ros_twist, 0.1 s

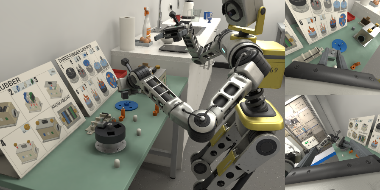R 352 -90 354, 41 91 -7, 88 -42 -25, 110. L 526 88 157, 41 -72 -56, -87 -50 0, 24. Base. Camera 344 1186 603, 9 -92 -39, -100 -10 1

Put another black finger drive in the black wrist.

right_twist: {linear: {x: 0.000, y: 0.000, z: 0.000}, angular: {x: 0.00, y: 0.00, z: 0.00}}
right_gripper: {position: 0.110}
left_twist: {linear: {x: 0.013, y: 0.231, z: 0.013}, angular: {x: 0.00, y: 0.00, z: -0.26}}
left_gripper: {position: 0.000}
cmd_vel: {linear: {x: 0.000, y: 0.000}, angular: {z: 0.00}}
